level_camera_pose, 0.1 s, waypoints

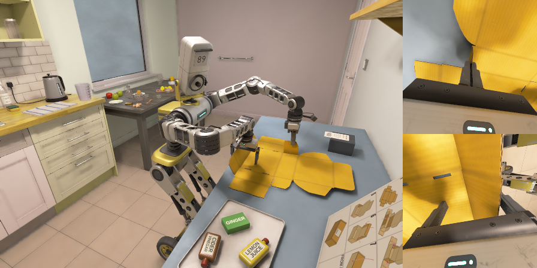R 205 566 930, 4 99 15, -90 -3 43, 109. L 466 510 992, 8 100 -4, -47 0 -88, 2. Base. Camera 1434, -1 42 91, 100 2 0
R551642482504599515410497543109 L616628498508600496453500412002 B500500500

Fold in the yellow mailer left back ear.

R551646482498599517410491543110 L614628500514599493453500412005
